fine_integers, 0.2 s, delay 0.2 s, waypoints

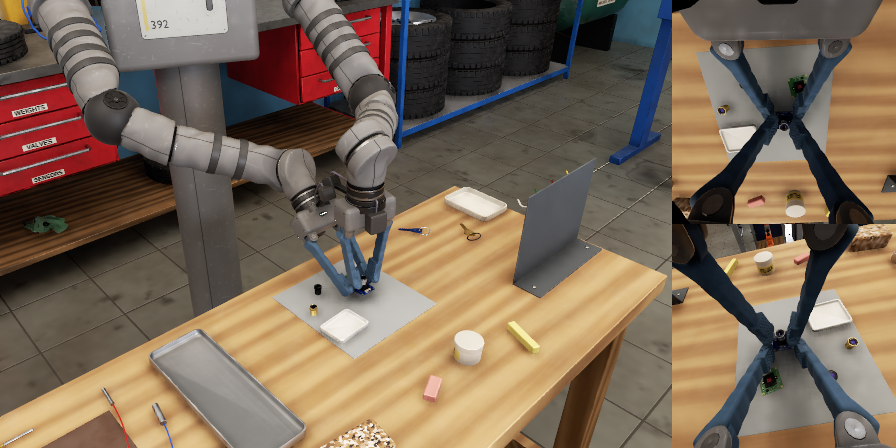R 592 209 742, 71 28 -64, 37 -93 0, 31. L 612 218 768, 0 0 -100, -19 98 0, 19. Camera 1438 -107 1414, -81 27 -52, 32 95 0
59195,20945,74180,-26623,-5125,-12437,3057,61161,21816,76768,-3059,31242,30,1935

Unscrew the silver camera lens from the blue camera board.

59208,20917,74216,-26693,-5185,-12291,0,61156,21799,76788,11683,29134,38,1935
